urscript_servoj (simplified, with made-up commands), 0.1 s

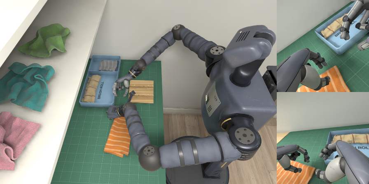R joints 75 63 -102 101 77 -8 64, 572 -190 892, 6 76 -64, 100 -8 0, 33, tips 15 23 124, 24 71 125, 7 71 125, -10 40 66, -21 39 59. L joints 79 12 -104 82 45 -48 82, 587 -84 836, -4 -22 -97, -97 24 -2, 29, tips 15 -25 124, 24 -69 126, 6 -69 126, -10 -40 66, -21 -39 59. Torso joints 679. Base. Camera 425 547 1840, 3 -63 -78, -100 -5 0
right: servoj([1.3101, 1.1049, -1.7784, 1.7640, 1.3436, -0.1349, 1.1171])
right: rq_move(167)
right: set_thumb([0.015, 0.023, 0.124])
right: set_index([0.024, 0.071, 0.125])
right: set_middle([0.007, 0.071, 0.125])
right: set_ring([-0.010, 0.040, 0.066])
right: set_little([-0.021, 0.039, 0.059])
left: servoj([1.3843, 0.2104, -1.8105, 1.4381, 0.7860, -0.8321, 1.4394])
left: rq_move(178)
left: set_thumb([0.015, -0.025, 0.124])
left: set_index([0.024, -0.069, 0.126])
left: set_middle([0.006, -0.069, 0.126])
left: set_ring([-0.010, -0.040, 0.066])
left: set_little([-0.021, -0.039, 0.059])
set_torso([0.679])
set_base([0.000, 0.000, 0.0000])

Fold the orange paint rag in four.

right: servoj([1.3089, 1.1049, -1.7766, 1.7649, 1.3400, -0.1358, 1.1201])
right: set_index([0.024, 0.072, 0.125])
left: servoj([1.3647, 0.1399, -1.8081, 1.3474, 0.8025, -0.8430, 1.4257])
left: rq_move(177)
left: set_thumb([0.015, -0.025, 0.125])
left: set_index([0.024, -0.068, 0.126])
set_base([0.000, 0.000, -0.0004])
